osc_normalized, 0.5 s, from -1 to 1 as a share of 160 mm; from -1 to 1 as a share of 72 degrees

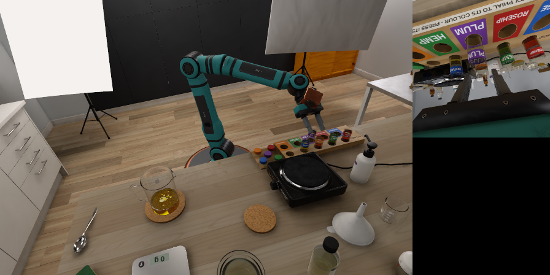R 515 303 1006, 79 -5 -62, 6 100 0, 46. Base. Camera 1167 -327 1603, -79 17 -59, 28 95 -12

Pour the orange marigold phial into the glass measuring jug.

[0.107, 0.000, -0.011, 0.000, 0.000, 0.000, 0.16, 0.000, 0.000, 0.000]
